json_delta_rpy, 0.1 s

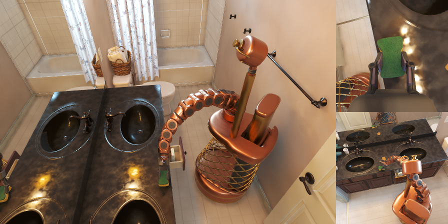R 159 720 231, -35 48 -81, 83 56 -3, 44. Camera -331 1222 1445, 48 -56 -67, -77 -64 -2

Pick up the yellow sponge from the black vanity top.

{"arm": {"position": {"x": 12.7, "y": 12.2, "z": 5.0}, "rotation": {"roll": 0.0, "pitch": -0.1, "yaw": -3.2}, "grip": 0.45}}
